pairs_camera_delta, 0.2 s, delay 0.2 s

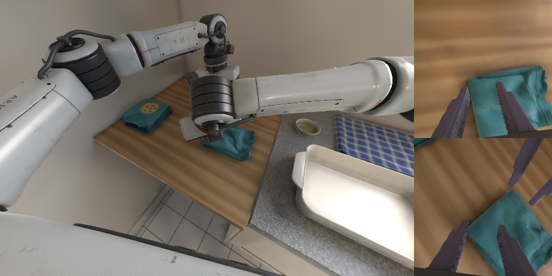R 9 -14 458, 1 15 99, 95 -30 4, 48. L 56 -96 534, 16 71 68, 88 21 -43, 44. Base. Head 12 49. Camera 404, 0 -66 -75

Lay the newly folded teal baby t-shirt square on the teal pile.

R: position x=-7 y=+9 z=+15 rotation rx=-1.0 ry=+2.3 rz=+1.1 | L: position x=-5 y=+8 z=+15 rotation rx=-0.2 ry=+0.6 rz=-0.6 | base forward=+0 left=+0 turn_left=+0.0
